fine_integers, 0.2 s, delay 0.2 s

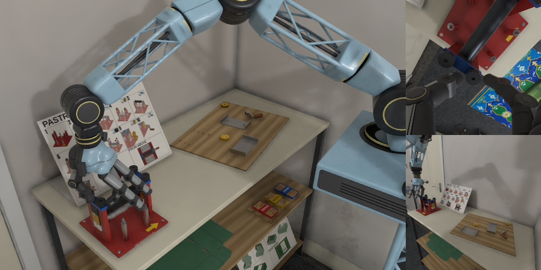R 638 541 1022, 0 0 -100, -89 -46 0, 33, tips 0 -30 176, 30 125 157, 0 27 178, -30 124 157. Camera -66 1014 1707, 51 -68 -52, -80 -60 -1
63778,54061,102218,26854,-16258,61,3334,0,-2961,17622,3034,12462,15711,0,2703,17825,-3034,12427,15713

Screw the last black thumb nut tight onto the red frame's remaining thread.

63790,54081,101902,29544,-10603,35,2155,0,-2361,17623,3034,12386,15770,0,2203,17825,-3034,12431,15708
